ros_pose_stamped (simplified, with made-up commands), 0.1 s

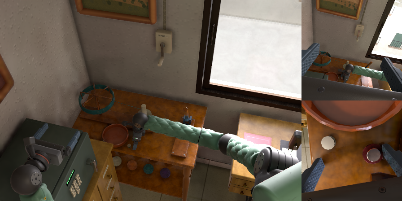R 766 -621 18, 20 4 -98, 21 -98 0, 105. L 823 -125 788, -3 -98 -18, -100 3 0, 110. Camera 326 418 1716, 19 -61 -77, -97 -26 -4
right_pose: {position: {x: 0.7659, y: -0.6208, z: 0.0185}, orientation: {x: -0.989, y: -0.107, z: -0.105, w: 0.009}}
right_gripper: {position: 0.1046}
left_pose: {position: {x: 0.8235, y: -0.1253, z: 0.7877}, orientation: {x: 0.531, y: -0.552, z: 0.447, w: 0.461}}
left_gripper: {position: 0.1100}

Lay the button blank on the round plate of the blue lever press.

right_pose: {position: {x: 0.7643, y: -0.6161, z: 0.0182}, orientation: {x: -0.988, y: -0.107, z: -0.110, w: 0.010}}
right_gripper: {position: 0.0646}
left_pose: {position: {x: 0.8231, y: -0.1256, z: 0.7879}, orientation: {x: 0.531, y: -0.552, z: 0.448, w: 0.461}}
